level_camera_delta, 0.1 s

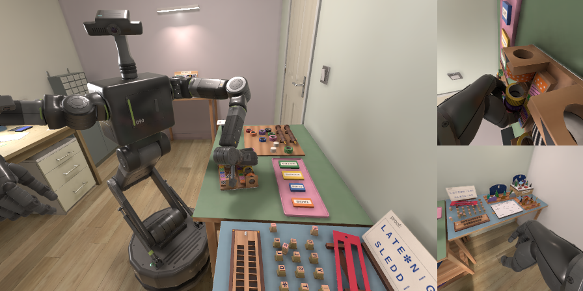R -359 264 299, 39 88 27, 57 0 -82, 21, tips 15 21 125, 15 71 125, 6 43 75, -10 40 66, -21 39 60. L 97 506 775, -5 63 77, -100 0 -7, 24, tips 14 -19 124, 15 -72 125, 7 -45 62, -10 -43 56, -22 -42 51. Base. Camera 547, -3 46 89, 100 6 0

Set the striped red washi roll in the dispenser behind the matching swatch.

R500500501500500500499t500500500i500500500m500500500r500500500l500500500 L500504500498500500485t501483497i502515496m500501501r500500500l501500501 B500500500
